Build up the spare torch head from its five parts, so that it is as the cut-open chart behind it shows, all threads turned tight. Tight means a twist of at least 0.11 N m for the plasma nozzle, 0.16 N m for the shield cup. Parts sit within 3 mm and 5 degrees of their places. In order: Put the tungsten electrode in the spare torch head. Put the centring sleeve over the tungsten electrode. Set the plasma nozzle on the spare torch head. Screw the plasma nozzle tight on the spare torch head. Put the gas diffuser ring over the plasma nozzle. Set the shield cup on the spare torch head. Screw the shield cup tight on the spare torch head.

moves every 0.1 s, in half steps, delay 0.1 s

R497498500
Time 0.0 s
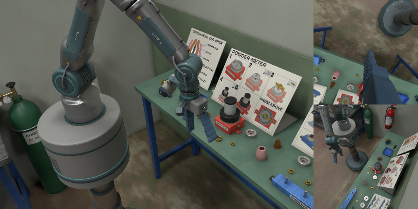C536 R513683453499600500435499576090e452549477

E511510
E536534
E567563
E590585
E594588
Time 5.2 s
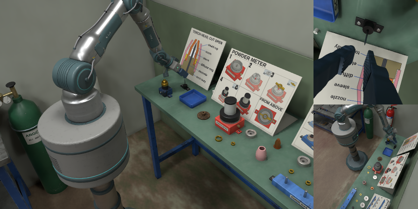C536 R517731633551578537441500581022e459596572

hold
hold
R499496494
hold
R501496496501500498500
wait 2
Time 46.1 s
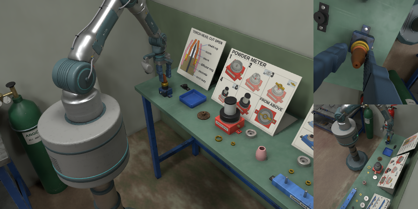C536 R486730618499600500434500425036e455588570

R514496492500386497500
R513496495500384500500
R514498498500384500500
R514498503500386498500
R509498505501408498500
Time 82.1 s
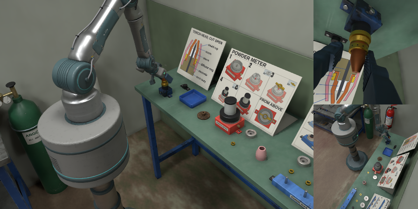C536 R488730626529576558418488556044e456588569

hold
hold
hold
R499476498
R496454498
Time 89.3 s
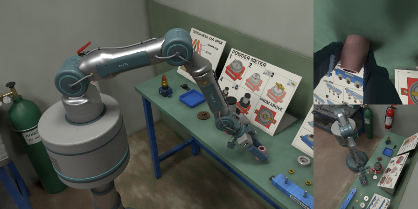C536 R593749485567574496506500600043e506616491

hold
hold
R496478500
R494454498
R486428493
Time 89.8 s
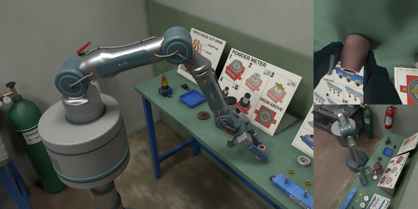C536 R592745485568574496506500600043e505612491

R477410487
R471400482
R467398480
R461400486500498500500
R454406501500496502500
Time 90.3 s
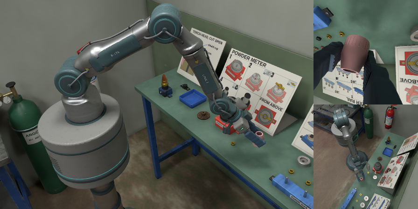C536 R585720481568573496505500600043e495588488

R444430533500494504500
R437458565500490506500
R437482584500486506500
R437494591500484508500
R437498593500484508500
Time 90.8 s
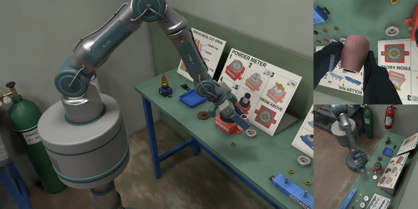C536 R569709498564577503496500600043e485574496

R436498593500482506500
R435498594502482506500
R438498594501482506500
R439500593499480504500
R438500593499480504500
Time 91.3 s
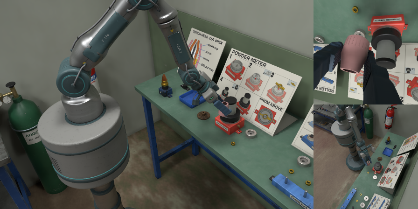C536 R553710523559580512480500598043e480569509

R436498593501480504500
R436496593501480502500
R437498592501478502500
R437498593499478502500
R439498593500478500500
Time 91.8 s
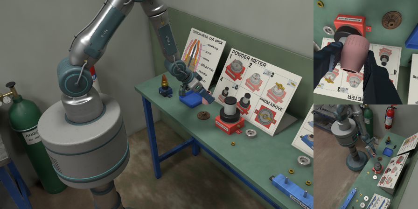C536 R537710548554581522462500592043e473566522

R438498593502478501500
R438498592502476501500
R438496592500476500500
R436496593501476498500
R437498593504476498500
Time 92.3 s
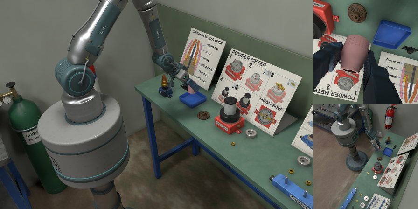C536 R521709573549581533443501582043e465566536

R437498590504478498500
R439498591504478498500
R438496592504476498500
R438496592504476496500
R438496590504478496500
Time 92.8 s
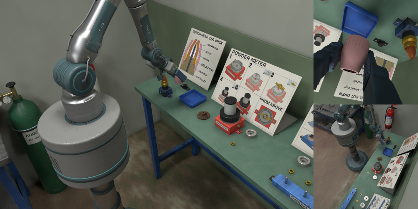C536 R504709598543579545427501569043e457567549

R438496592506480497500
R438496591507480496500
R440498588507480496500
R448502577508482497500
R458508561507486495500
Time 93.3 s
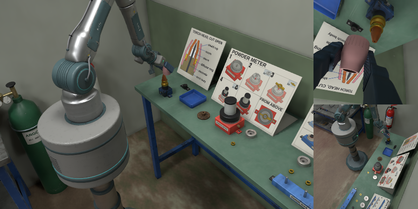C536 R488710622537575555416500555043e448571560

R477516534503492498500
R492518510
R500512496
R501506495
hold
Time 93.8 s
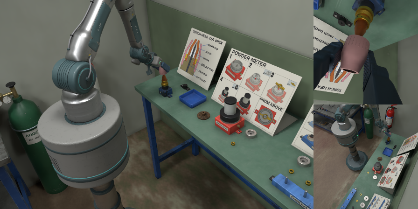C536 R485714627535574558414500552043e447575564

hold
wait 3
R501496495
R503498493
hold
hold
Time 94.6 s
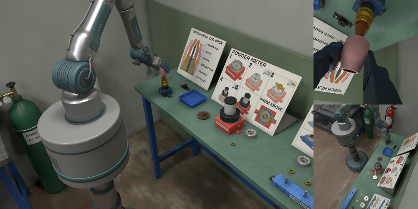C536 R486714627535574558414500552043e448576564

hold
R500508496
R500518496502500499500
R501526497
R501528497
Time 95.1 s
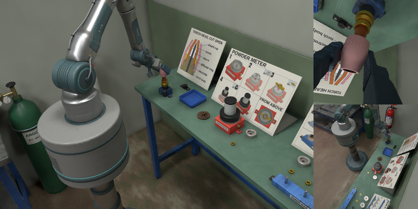C536 R486718627536573558414500552043e449579566

R498528497
R498528497
R500528496
R500526496
R502516499500508500500
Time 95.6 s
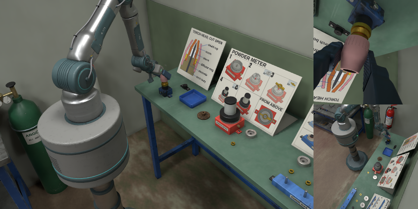C536 R486727626536573558414500552043e452586571

R502506499500516500500
R502500499500522500500
R503500498500526500500
R506502498500528500500
R506502500499528498500
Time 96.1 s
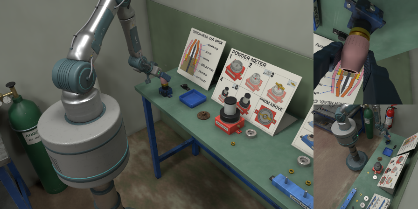C536 R487729627546573550427500568043e446588575

R504502499500524497500
R503500497501520499500
R504498498501520501500
R504498498500520500500
R501498498500512500500
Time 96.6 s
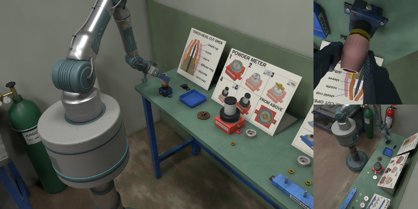C536 R488729627557573538443501582043e441590578

R500498497
hold
hold
R499498497502500501512
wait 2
R499498497500500500500
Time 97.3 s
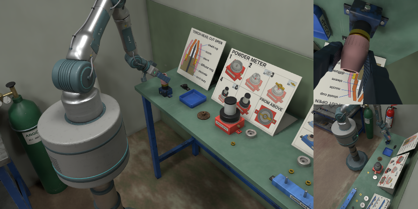C536 R488730627557573538444501583055e441590578

R499496497500498500500
R497494501500496500500
R494494501499486502500
R491496499497470505500
R489498494494456508500
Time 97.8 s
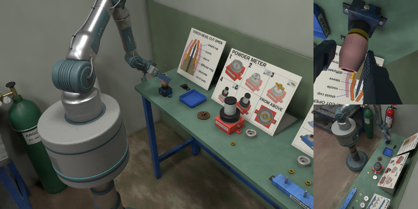C536 R487729628553574541438501578056e443589577

R487500491491450511500
R486502491480456517500
R487506490464472529500
R490506490449488535500
R494506487439496539500
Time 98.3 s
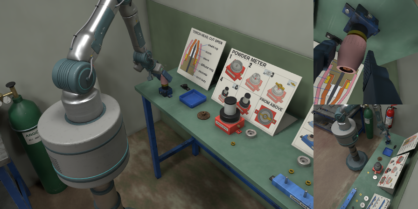C536 R484731626524589538415500553056e450584570

R493502488444498535500
R494500490455500525500
R497496490470500516500
R499496494486500508500
hold
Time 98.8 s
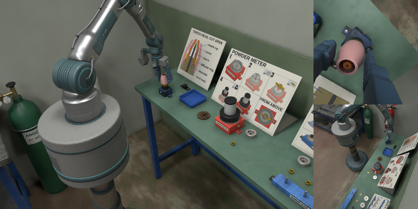C536 R483732624501600500414501552056e452591573

hold
hold
R499498494500490500500
R497498490500472500500
R495498482500436500500
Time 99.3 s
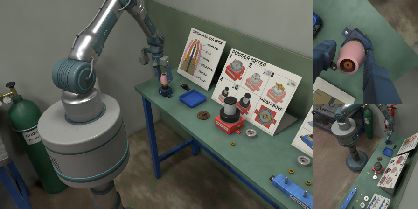C536 R483732624500600500411500547056e453591573

R495498476500402500500
R500496473500386500500
R506496473500382500500
R509496475500382500500
R513498477500382500500
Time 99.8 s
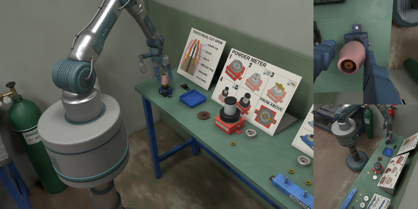C536 R483732618500600500411500455056e454588571

R518498480500382500500
R521498485500382500500
R524496490499382498500
R523498494499384498500
R522498500500384498500
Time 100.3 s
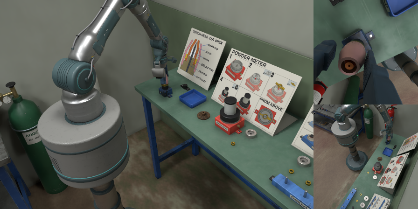C536 R489732615500600500501500400056e457589569

R521496507500390498500
R512496508500424500500
R503498507500462500460
R499498502501486498460
R498496499501498498460
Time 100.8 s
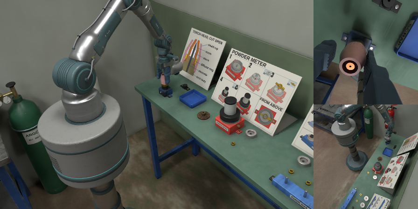C536 R492732616500600499566500425055e458591569

R498496499500502500460
R498498499502500501490
R498498499502500501490
R497496497500510500490
R490498494500550500500
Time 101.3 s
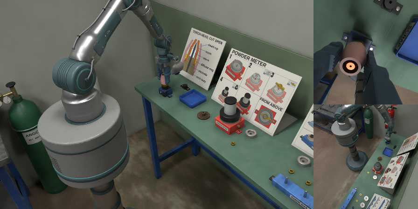C536 R492732616500600500566500425044e458591569

R484498492500594500500
R478498493500616500500
R477498498502620501500
R477498503502620502500
R478498506500618502500
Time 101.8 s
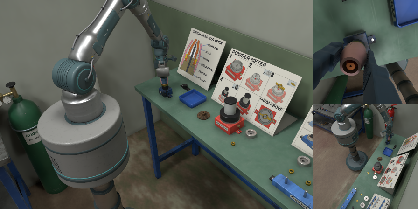C536 R488732615501600500480500402044e456589570

R480498511501618502500
R483498515502620503500
R487498518503620503500
R492498519503620502500
R497498520504618501500
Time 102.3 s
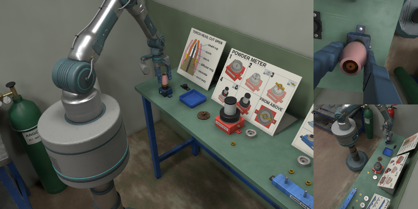C536 R483732619500600499403500476044e453590572

R503498521502618500500
R508498519502618500500
R511498515502618499500
R514498512503618501500
R518498507503618500500
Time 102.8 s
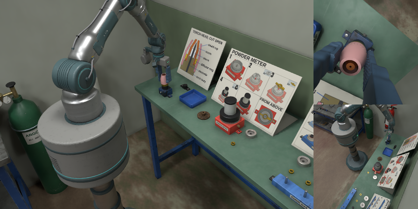C536 R485732625499600499436500577044e454593574

R521498504503618499500
R522498499503618499500
R521498495502618498500
R519498488502618498500
R516498484501618497500
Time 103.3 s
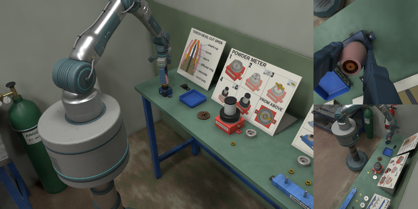C536 R491732626499600500542501591044e457595573

R514498480499618498500
R509498478500618500500
R504498476500618500500
R500498477498618499500
R495498477498610500500
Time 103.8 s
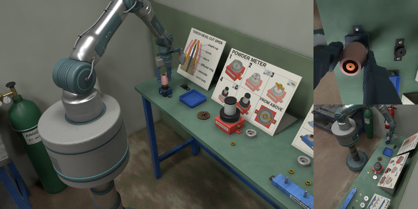C536 R494732621499600501600501502044e459593570

R495498484498568500500
R496498493498524501500
hold
hold
R497498499500500500512
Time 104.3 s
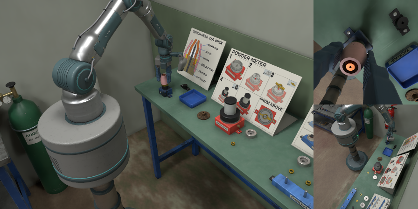C536 R494732618500600500592500461044e459592570

hold
hold
R497498499500498500500
R497498499500496500500
R502498499500488500500
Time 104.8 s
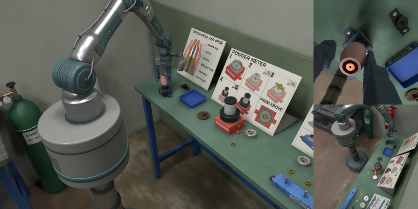C536 R494732618500600500592500461056e459592570

R505498502500472500500
R506496510500436500500
R502496518500402500500
R495498521500386500500
R491498520500384500500
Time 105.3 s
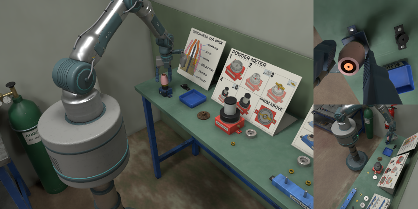C536 R495732622500600500599501517056e459595571

R489496518502386499500
R484496516503386499500
R480496511500384500500
R478498507500384500500
R476498500500386500500
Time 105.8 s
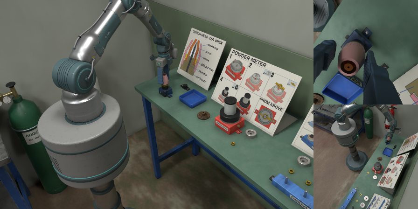C536 R490732627500600499530501595056e456595574

R474496495500386500500
R476496492502386500500
R479498485500386500500
R481498480500384500500
R484496478500384500500
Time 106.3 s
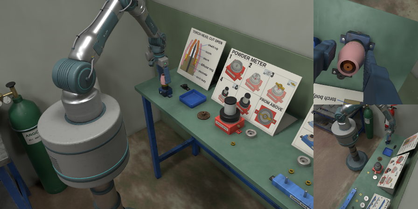C536 R484732625500600500430500571056e453592573

R490496475500386500500
R495498473498386501500
R499498473498386501500
R505496474500386500500
R511496475500384500500
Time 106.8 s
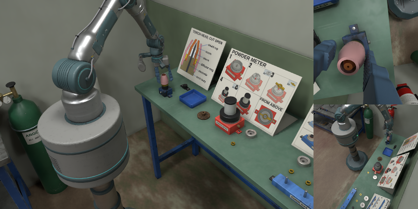C536 R483732619500600500404500471056e454589571

R514498478500384500500
R517498480498386499500
R522496486499386499500
R525496491500384500500
R524498497500384500500
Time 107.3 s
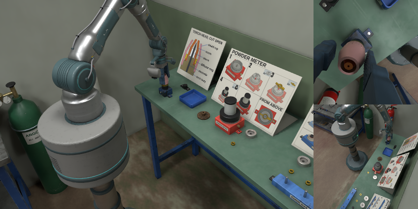C536 R487732615500600500481500402056e457589569

R522498502502386498500
R521498507502392498500
R511498506501426498500
R501498506500464500460
R498496503500486500460
